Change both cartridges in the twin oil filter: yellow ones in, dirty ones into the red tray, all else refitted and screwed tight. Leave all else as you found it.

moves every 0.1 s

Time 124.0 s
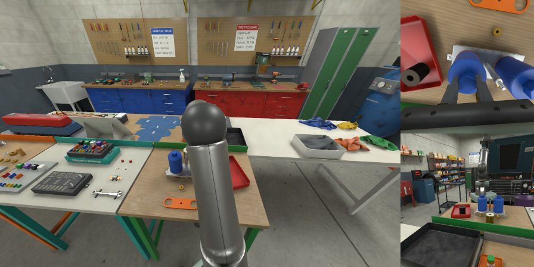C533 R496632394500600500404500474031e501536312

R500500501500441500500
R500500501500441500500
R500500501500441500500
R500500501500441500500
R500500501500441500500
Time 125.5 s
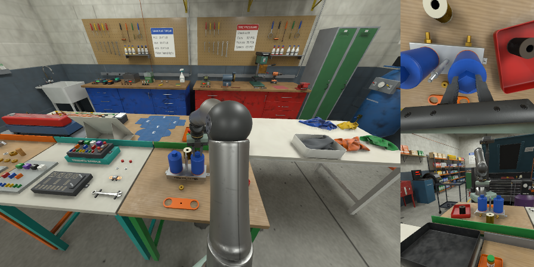C533 R496632394500600500600500508031e515536314

hold
hold
R500500500500500500517
hold
hold
R500500500
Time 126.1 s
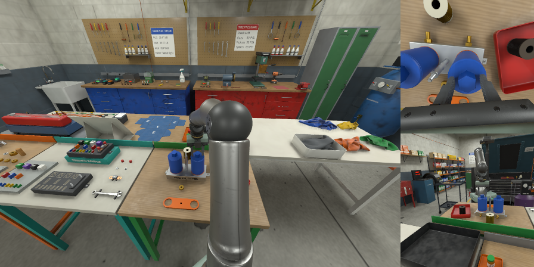C533 R496632394500600500600500509048e515536314

R500500500500507500500
R500500500500519500500
R500500500500534500500
R500500500500548500500
R500500500500556500500
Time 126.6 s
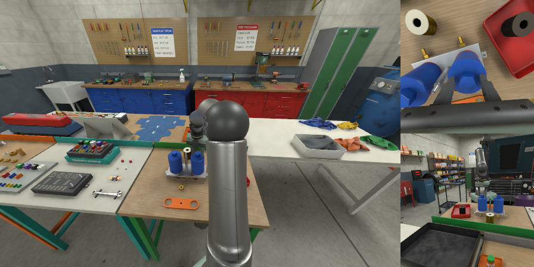C533 R496632394500600500592500461048e513535314

R500500500500558500500
R500500500500559500500
R500500500500559500500
R500500500500559500500
R500500500500559500500
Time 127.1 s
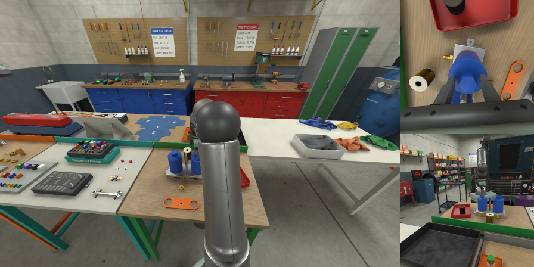C533 R496632394500600500506500400048e508535313

R500500500500559500500
R500500499500559500500
R500500499499559500500
R500500500499558500500
R500500501500558500500
